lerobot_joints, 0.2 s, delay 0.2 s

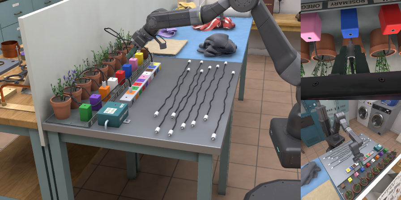R joints 16 46 54 4 40 -5, 782 -260 108, 63 -13 -77, 21 98 1, 12. Torso joints 281. Base. Camera 535 1300 640, 9 -90 -43, -100 -9 -3
{"j1.pos": 15.6, "j2.pos": 46.1, "j3.pos": 53.8, "j4.pos": 3.6, "j5.pos": 40.2, "j6.pos": -4.9, "grip.pos": 11, "t1.pos": 280.8, "forward.pos": 0.0, "left.pos": 0.0, "turn_left.pos": 0.0}

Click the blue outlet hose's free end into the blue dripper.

{"j1.pos": 15.4, "j2.pos": 47.6, "j3.pos": 53.4, "j4.pos": 3.4, "j5.pos": 38.1, "j6.pos": -5.3, "grip.pos": 0, "t1.pos": 280.9, "forward.pos": 0.0, "left.pos": 0.0, "turn_left.pos": 0.0}
